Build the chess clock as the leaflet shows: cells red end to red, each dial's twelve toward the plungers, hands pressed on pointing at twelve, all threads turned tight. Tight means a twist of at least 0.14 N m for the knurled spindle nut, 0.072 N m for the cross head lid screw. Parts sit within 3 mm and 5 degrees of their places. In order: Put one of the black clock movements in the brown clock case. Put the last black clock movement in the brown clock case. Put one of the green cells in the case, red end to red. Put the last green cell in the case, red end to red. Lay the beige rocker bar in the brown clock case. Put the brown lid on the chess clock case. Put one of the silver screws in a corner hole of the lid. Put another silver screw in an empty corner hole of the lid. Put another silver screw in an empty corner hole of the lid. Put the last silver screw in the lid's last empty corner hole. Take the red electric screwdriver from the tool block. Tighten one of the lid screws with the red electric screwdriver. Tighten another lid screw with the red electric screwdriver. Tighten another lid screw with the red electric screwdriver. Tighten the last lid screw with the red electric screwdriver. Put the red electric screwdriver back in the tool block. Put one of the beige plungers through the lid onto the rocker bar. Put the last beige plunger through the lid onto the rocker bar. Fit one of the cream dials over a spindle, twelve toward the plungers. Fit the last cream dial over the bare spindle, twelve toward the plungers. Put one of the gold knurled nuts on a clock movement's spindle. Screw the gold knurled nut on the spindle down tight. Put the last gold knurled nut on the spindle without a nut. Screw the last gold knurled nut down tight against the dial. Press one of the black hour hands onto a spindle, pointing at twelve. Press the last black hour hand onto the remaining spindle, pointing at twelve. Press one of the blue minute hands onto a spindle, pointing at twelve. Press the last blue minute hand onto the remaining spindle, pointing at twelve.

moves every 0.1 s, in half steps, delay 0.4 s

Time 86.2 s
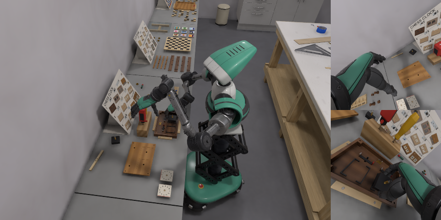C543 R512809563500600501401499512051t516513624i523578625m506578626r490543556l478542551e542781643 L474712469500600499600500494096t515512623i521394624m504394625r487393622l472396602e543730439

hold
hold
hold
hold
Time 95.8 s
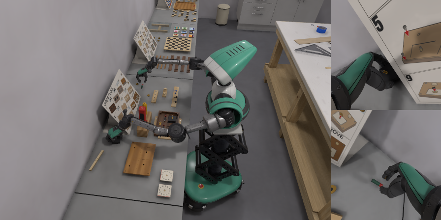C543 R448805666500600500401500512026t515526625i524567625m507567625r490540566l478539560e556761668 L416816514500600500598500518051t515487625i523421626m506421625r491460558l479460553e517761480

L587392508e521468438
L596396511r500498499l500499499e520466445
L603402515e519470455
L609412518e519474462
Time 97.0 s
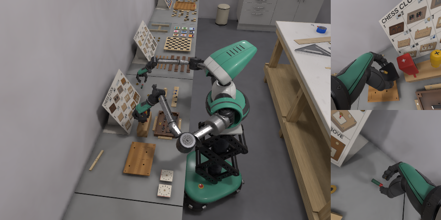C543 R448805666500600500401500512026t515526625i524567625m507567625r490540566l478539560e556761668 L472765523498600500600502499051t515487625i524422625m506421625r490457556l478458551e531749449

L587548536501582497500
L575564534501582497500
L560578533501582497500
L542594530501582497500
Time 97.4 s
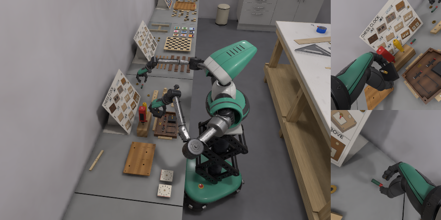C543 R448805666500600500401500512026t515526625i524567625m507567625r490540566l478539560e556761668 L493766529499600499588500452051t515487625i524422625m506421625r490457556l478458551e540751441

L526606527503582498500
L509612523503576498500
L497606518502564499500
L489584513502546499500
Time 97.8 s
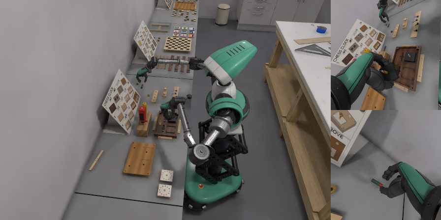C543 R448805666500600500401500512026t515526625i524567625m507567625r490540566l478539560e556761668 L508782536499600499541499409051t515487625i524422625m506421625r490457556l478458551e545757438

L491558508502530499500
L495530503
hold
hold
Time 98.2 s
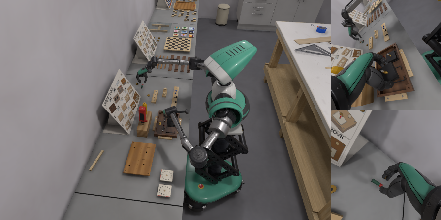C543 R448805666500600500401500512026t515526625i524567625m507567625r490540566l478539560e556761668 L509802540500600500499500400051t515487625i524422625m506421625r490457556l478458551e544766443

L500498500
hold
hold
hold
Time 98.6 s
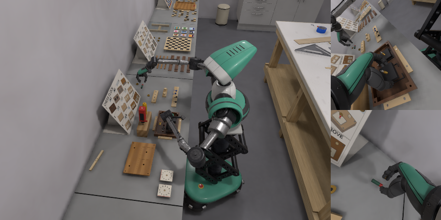C543 R448805666500600500401500512026t515526625i524567625m507567625r490540566l478539560e556761668 L508808541501600500490500400051t515487625i524422625m506421625r490457556l478458551e543768444

hold
L500498500500502500500
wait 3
L502500499498492501500e501492494
L500500500498484501500e505490490
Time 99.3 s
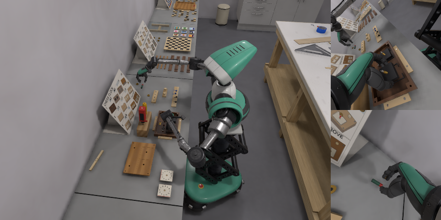C543 R448805666500600500401500512026t515526625i524567625m507567625r490540566l478539560e556761668 L508808541500600500490500401051t515487625i524422625m506421625r490457556l478458551e543768444

L500500500498476501500
L501502502500470500500
L503502501498466501500
L502502499498462501500
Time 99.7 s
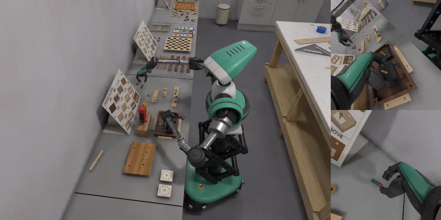C543 R448805666500600500401500512026t515526625i524567625m507567625r490540566l478539560e556761668 L508808541500600500493500400051t515487625i524422625m506421625r490457556l478458551e543767443

L500502500498462501500
L501502502498462501500
L501502502498460501500
L501502502498460501500
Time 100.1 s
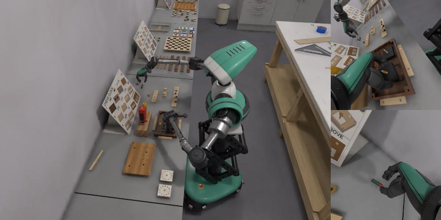C543 R448805666500600500401500512026t515526625i524567625m507567625r490540566l478539560e556761668 L508808541500600499515499401051t515487625i524422625m506421625r490457556l478458551e546766441

L500502500497460499500
L501502502497462499500
L501502502498462501500
L501502502498462501500t502480497i498510499m500510498
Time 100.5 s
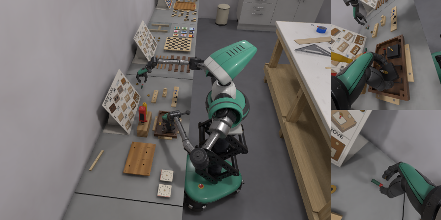C543 R448805666500600500401500512026t515526625i524567625m507567625r490540566l478539560e556761668 L508809541500600498542498409051t515487625i524422625m506421625r490457556l478458551e547767441

L502502499497460502500
L500502500496460500500
L501502502497462499500
L501502502498462501500
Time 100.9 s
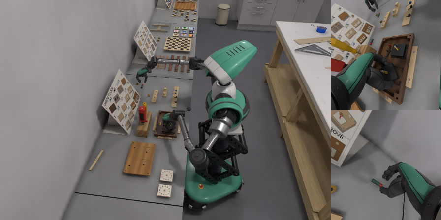C543 R448805666500600500401500512026t515526625i524567625m507567625r490540566l478539560e556761668 L508809541501600497565497424051t515487625i524422625m506421625r490457556l478458551e546770443

L501502502497462502500
L500500500496460500500
L500500500497460499500
L500502500498462501500e481516530
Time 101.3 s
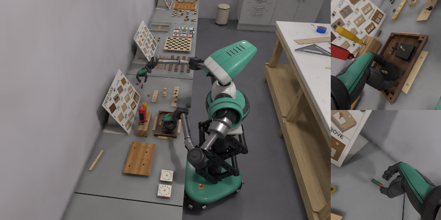C543 R448805666500600500401500512026t515526625i524567625m507567625r490540566l478539560e556761668 L508810541502600496586496449051t516487625i523422626m506422625r490457556l478458551e544774447

L501502502498468501500
L501500502498474501500
L501504502497482499500
L500508500497488499500
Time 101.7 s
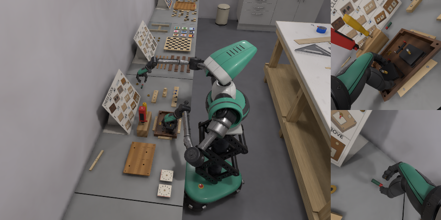C543 R448805666500600500401500512026t515526625i524567625m507567625r490540566l478539560e556761668 L508810541504600495596495472051t516487625i523422626m506422625r490457556l478458551e540779453

L500514500
L500516500
L500512500
Lt500480497
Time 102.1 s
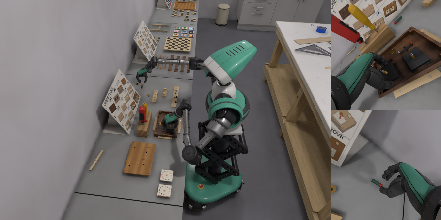C543 R448805666500600500401500512026t515526625i524567625m507567625r490540566l478539560e556761668 L508811542505600495599495489051t516487625i523422626m506422625r490457556l478458551e538781458

L499502503
L498502504500500500500
hold
L500504500501500502500
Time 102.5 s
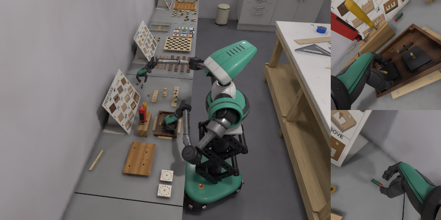C543 R448805666500600500401500512026t515526625i524567625m507567625r490540566l478539560e556761668 L508813542504600494599495490051t516487625i523422626m506422626r490457556l478458551e539782458

L502506499505500504500
L503508498508500505500
L502508496508500505500
L502508496507500503500
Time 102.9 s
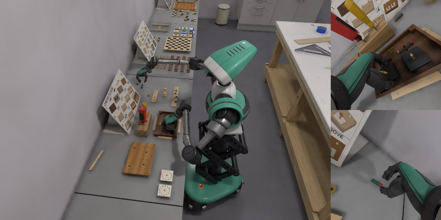C543 R448805666500600500401500512026t515526625i524567625m507567625r490540566l478539560e556761668 L508813542504600495599496490051t515488624i523422626m506422626r490457556l478458551e539782458

hold
L502508496500500500500
hold
hold
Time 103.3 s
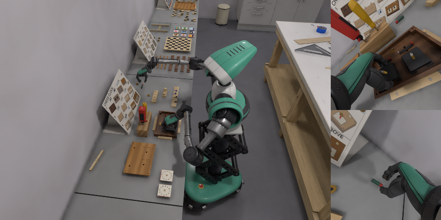C543 R448805666500600500401500512026t515526625i524567625m507567625r490540566l478539560e556761668 L508814542500600500600500490051t515488624i523422626m506422625r490457556l478458551e541782455

hold
L502500499
L502492499
L502484499
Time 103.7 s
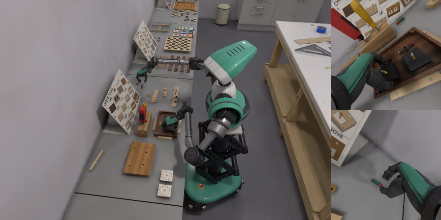C543 R448805666500600500401500512026t515526625i524567625m507567625r490540566l478539560e556761668 L508814542499600501600501490051t515487624i523422626m506422625r490457556l478458551e542782454

L500480500
hold
L500494500
hold
hold
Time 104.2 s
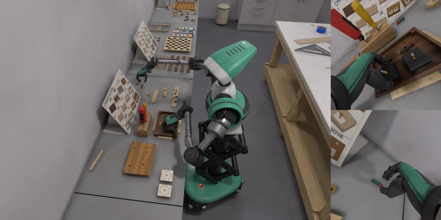C543 R448805666500600500401500512026t515526625i524567625m507567625r490540566l478539560e556761668 L508812541500600500600500491051t515487624i523422626m506422626r490457556l478458551e541781455

hold
hold
hold
hold
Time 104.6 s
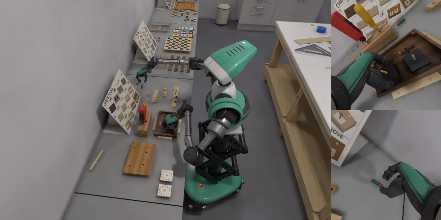C543 R448805666500600500401500512026t515526625i524567625m507567625r490540566l478539560e556761668 L508811541500600500600500490051t515487624i523422626m506422626r490457556l478458551e541781455

hold
L501500502496500498500
L501500502493502493500
L501502502492502491500
L501504502493502493500
L501510502
L502514499497500499500
L502510499t500480497i500510498
L499504503
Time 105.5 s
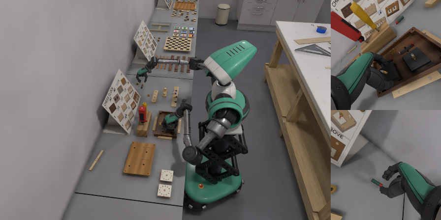C543 R448805666500600500401500512026t515526625i524567625m507567625r490540566l478539560e556761668 L509811542504600496599495490051t515487624i523422626m506422626r490457556l478458551e539782458

L498500504
L498500504
L499500503501500502500
L500500500504500502500
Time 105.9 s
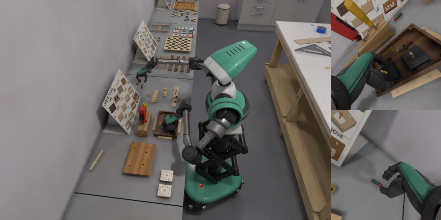C543 R448805666500600500401500512026t515526625i524567625m507567625r490540566l478539560e556761668 L509813542505600494599494490051t514488624i523422625m506422626r490457556l478458551e539782458

L502502499505500504500
L503504498508500505500
L503504498508500505500t502480497e512492481
L503504498508500505500
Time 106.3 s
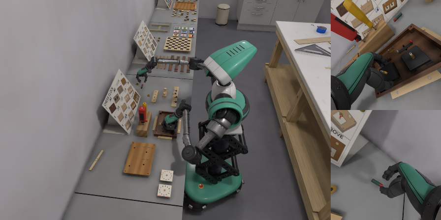C543 R448805666500600500401500512026t515526625i524567625m507567625r490540566l478539560e556761668 L508813542504600494599495490051t514488624i523422625m506422625r490457556l478458551e539782458

hold
hold
L501502497
hold
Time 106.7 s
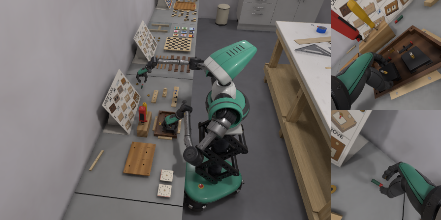C543 R448805666500600500401500512026t515526625i524567625m507567625r490540566l478539560e556761668 L509814542501600499599499490051t514488624i523422625m506422625r490457556l478458551e541781455

hold
hold
Lt501490499i500505499m500505499
L500500500500502500500t499500500i500501500m500501500
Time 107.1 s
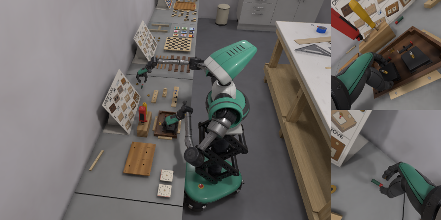C543 R448805666500600500401500512026t515526625i524567625m507567625r490540566l478539560e556761668 L509814542500600500599500489051t515488624i524422625m506422625r490457556l478458551e542781454

L500498500t500501500i500499500m500499500
L502496499500500500500t500502500i500499500m500499500
L502496499501498502500t500502500i500498500m500498500
Lt499504500i500498500m500497500
Lt499510500i500491500m500491500r500502504l501502502
Lt500511500r500501504l500501502
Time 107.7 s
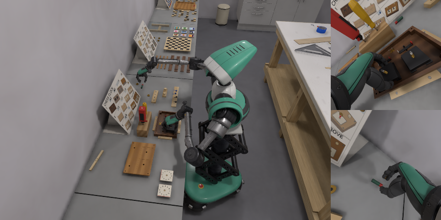C543 R448805666500600500401500512026t515526625i524567625m507567625r490540566l478539560e556761668 L509814542500600500599500489053t515488624i524420625m506420625r490457556l478458551e542781454

Lt500513499r500502507l501502506
Lt500513499l500500504
L506500501499506498500t499513499r500500503l500501502
L506500501499514498500t499514499r500500502l500500502
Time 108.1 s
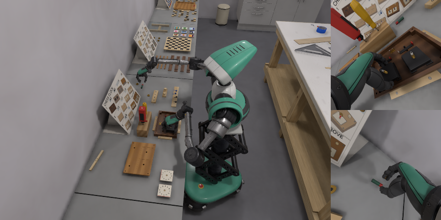C543 R448805666500600500401500512026t515526625i524567625m507567625r490540566l478539560e556761668 L508814542500600501599501490061t515489625i524414625m506414626r490458558l478459552e542781454

L507498500499524498500t499515498r500500502
L508498498499534498500t499515498
L508498498499540498500t497517498r500500501l500500501
L508500498499542498500t495518498
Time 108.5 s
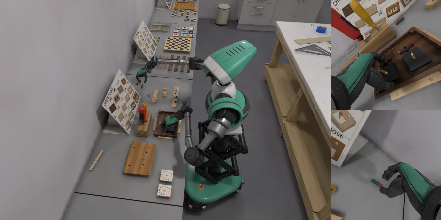C543 R448805666500600500401500512026t515526625i524567625m507567625r490540566l478539560e556761668 L508814542500600500599500487066t515491625i524411625m506411625r490459563l478460556e542781453

L508500498499542498500t494519497
L507500496499542498500t494520496l501500501
L507500496501540497500
L507500496501540497500t498518497l501501501
